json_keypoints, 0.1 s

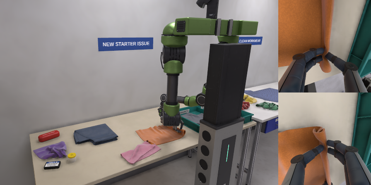R 506 -100 50, 0 -40 -92, 1 -92 40, 6, tips 0 -10 143, 12 13 145, -12 12 146. L 335 -100 51, 0 -39 -92, 0 -92 39, 2, tips 0 10 143, 12 -9 145, -12 -10 145. Base. Camera -803 968 815, 83 -49 -28, -51 -86 0
{"right": {"points": [506.4, -52.5, 160.0, 506.2, -88.1, 44.7, 506.3, -111.8, 54.9], "thumb": [0.0, -10.4, 143.0], "index": [11.5, 12.6, 145.4], "middle": [-11.5, 12.5, 145.5]}, "left": {"points": [335.2, -52.7, 161.2, 335.3, -110.0, 55.2, 335.2, -89.4, 46.4], "thumb": [0.0, 9.7, 143.3], "index": [11.5, -9.5, 144.9], "middle": [-11.5, -10.2, 145.3]}, "base": [0.0, 0.0, 0.000]}

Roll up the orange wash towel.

{"right": {"points": [506.0, -22.3, 149.6, 506.4, -77.5, 42.5, 506.4, -94.4, 53.2], "thumb": [0.0, -3.3, 140.1], "index": [11.5, 5.2, 142.5], "middle": [-11.5, 5.1, 142.6]}, "left": {"points": [334.2, -23.4, 150.1, 334.9, -95.1, 53.4, 334.9, -78.1, 42.8], "thumb": [0.0, 2.2, 139.7], "index": [11.5, -3.7, 142.9], "middle": [-11.5, -4.3, 142.9]}}
